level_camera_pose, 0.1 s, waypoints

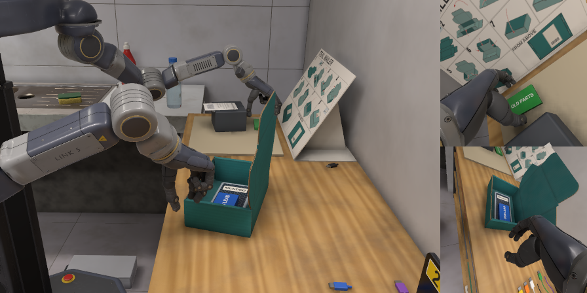R -61 408 675, 0 100 0, 68 0 73, 31, tips 14 23 125, 23 69 125, 7 69 125, -10 40 66, -21 39 59. L 158 478 1383, 0 100 1, -100 0 4, 76, tips 15 -1 124, 24 -92 125, 6 -93 126, -10 -40 66, -21 -39 59. Base. Camera 1335, 1 40 92, 100 -1 0
R485602419500600500568500573031t500500500i500500500m500500500r500500500l500500500 L540620596500600501400500504076t500500500i500500500m500500500r500500500l500500500 B500500500

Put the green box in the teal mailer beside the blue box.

Rt500499500m500499500 L540623596500600500400500504065t500494500i500505500m500505500r500499499
